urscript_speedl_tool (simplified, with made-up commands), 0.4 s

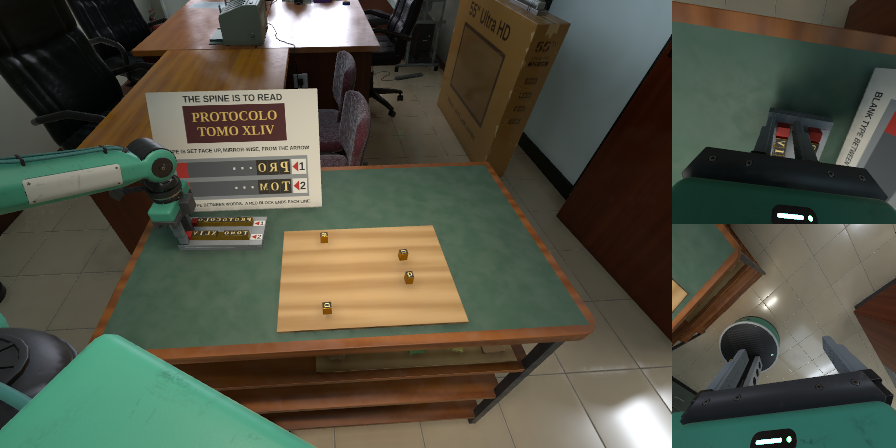R 523 276 61, 0 100 0, 91 0 -42, 110. L -359 568 535, 0 100 0, -1 0 100, 26. Base. Head 25 45. Camera 601, 0 71 71, 100 0 0

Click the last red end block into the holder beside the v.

right: speedl(in_tool([0.000, 0.000, 0.000, 0.00, 0.00, 0.00]), a=5)
right: rq_move(0)
left: speedl(in_tool([-0.001, 0.000, -0.080, 0.00, 0.00, 0.00]), a=5)
left: rq_move(195)
set_base([0.000, 0.000, 0.000])
set_head([0.00, 0.00])
